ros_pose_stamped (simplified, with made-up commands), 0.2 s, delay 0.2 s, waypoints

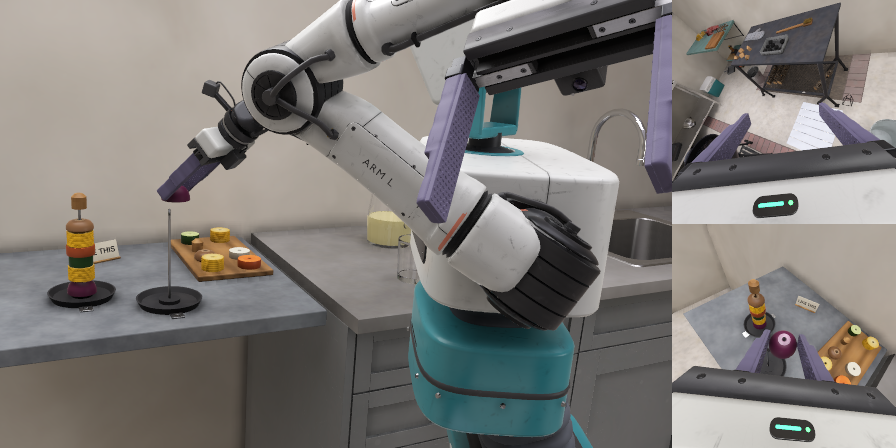R 568 -365 220, 67 -27 -69, -37 -93 1, 51. L 131 486 424, 24 72 -66, 78 -55 -31, 128. Base. Camera 243 891 494, 1 -97 -25, -100 -3 6
right_pose: {position: {x: 0.5676, y: -0.3650, z: 0.2203}, orientation: {x: 0.902, y: -0.171, z: 0.388, w: 0.076}}
right_gripper: {position: 0.0513}
left_pose: {position: {x: 0.1313, y: 0.4863, z: 0.4235}, orientation: {x: -0.834, y: -0.364, z: -0.277, w: 0.308}}
left_gripper: {position: 0.1280}
base: {forward: 0.0000, left: 0.0000, turn_left: 0.000}

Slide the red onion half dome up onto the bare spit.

right_pose: {position: {x: 0.5714, y: -0.3364, z: 0.2175}, orientation: {x: 0.904, y: -0.161, z: 0.390, w: 0.070}}
right_gripper: {position: 0.0494}
left_pose: {position: {x: 0.1315, y: 0.4863, z: 0.4235}, orientation: {x: -0.834, y: -0.364, z: -0.277, w: 0.308}}
base: {forward: 0.0002, left: 0.0001, turn_left: 0.001}
